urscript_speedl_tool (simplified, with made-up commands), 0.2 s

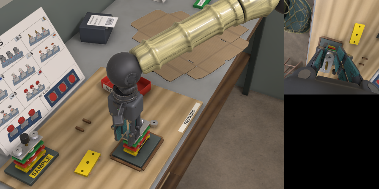R -49 849 762, 0 100 0, -87 0 49, 30. Camera 1774, -1 68 74, 100 1 0

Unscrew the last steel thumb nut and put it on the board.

speedl(in_tool([-0.042, -0.016, 0.001, 0.01, -0.01, 1.15]), a=5)
rq_move(189)
